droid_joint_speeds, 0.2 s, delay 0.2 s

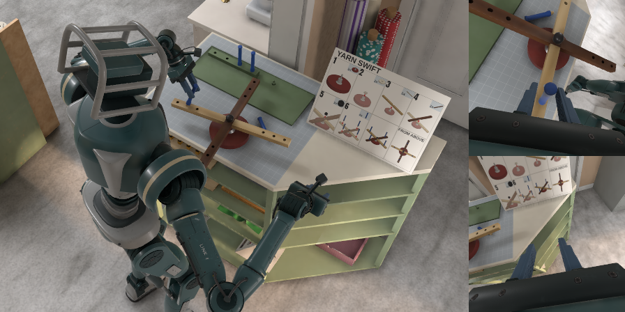R joints -45 67 46 128 -108 49 5, 422 -394 219, 74 20 -64, 27 -96 1, 42. L joints 20 53 -18 118 -98 85 -19, 400 215 142, 12 -52 -84, -85 -49 19, 34. Torso joints 473. Base. Camera -309 -918 1598, 36 46 -81, 79 -61 1

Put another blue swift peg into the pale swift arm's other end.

[0.00, 0.00, 0.00, 0.00, 0.00, 0.00, 0.00, 0.62, 0.02, 0.00, -0.02, -0.02, 0.02, 0.03, 0.02, 0.89, 0.000, 0.000, 0.000, 0.00]
